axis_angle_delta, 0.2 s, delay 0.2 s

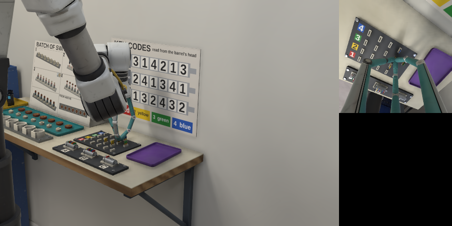R 517 31 32, 0 0 -100, -7 -100 0, 0, tips 0 -8 199, 4 3 199, -5 3 199. Camera -488 -880 524, 79 55 -28, 58 -82 3

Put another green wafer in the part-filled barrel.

position: -3.5 -2.1 2.5; thumb: 0.0 0.5 -0.2; index: -0.8 -0.5 -0.4; middle: 0.7 -0.4 -0.3
